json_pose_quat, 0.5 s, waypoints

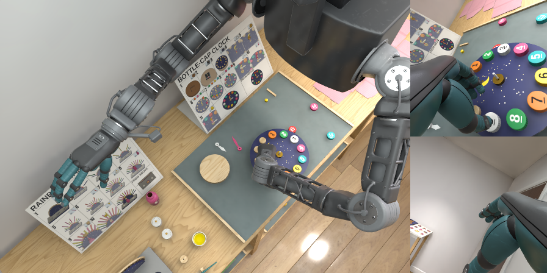R 748 -84 650, 72 16 -67, 67 6 74, 96, tips 15 -12 123, 21 106 124, 4 106 125, -13 107 122. L 235 57 95, 1 0 -100, 82 58 0, 39, tips 15 -19 124, 24 -73 125, 7 -73 125, -10 -42 57. Base. Camera 677 313 1439, -24 -34 -91, -71 70 -8
{"right": {"position": [0.748, -0.084, 0.650], "rotation": [0.239, 0.603, 0.688, 0.326], "gripper": 0.096, "thumb": [0.015, -0.012, 0.123], "index": [0.021, 0.106, 0.124], "middle": [0.004, 0.106, 0.125], "ring": [-0.013, 0.107, 0.122]}, "left": {"position": [0.235, 0.057, 0.095], "rotation": [0.003, 0.460, 0.888, 0.000], "gripper": 0.039, "thumb": [0.015, -0.019, 0.124], "index": [0.024, -0.073, 0.125], "middle": [0.007, -0.073, 0.125], "ring": [-0.010, -0.042, 0.057]}, "base": [0.000, 0.000, 0.000]}

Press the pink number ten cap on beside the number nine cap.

{"right": {"position": [0.747, -0.083, 0.649]}, "left": {"position": [0.031, 0.034, 0.074], "rotation": [0.002, 0.186, 0.983, 0.000], "gripper": 0.046, "thumb": [0.015, -0.016, 0.124], "index": [0.023, -0.077, 0.125], "middle": [0.007, -0.078, 0.125], "ring": [-0.010, -0.040, 0.066]}}
